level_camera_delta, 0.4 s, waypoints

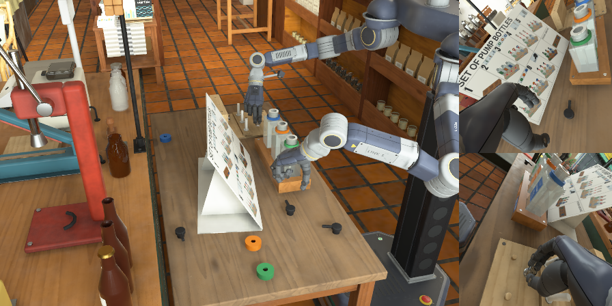R 101 824 1618, 0 100 0, -14 0 -99, 11, tips 15 33 124, 24 58 125, 6 59 125, -10 40 61, -21 39 55. L 163 716 1015, 0 100 1, 79 0 -62, 57, tips 15 -11 124, 24 -83 126, 7 -83 126, -10 -40 66, -21 -39 60. Base. Camera 861, -1 52 85, 100 2 0

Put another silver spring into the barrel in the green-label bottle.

R486449459500500500489t500510497i499495498m500495498r500501497l500501497 L500500499500500500501t500501500i500500500r500500499l499500500 B500500500
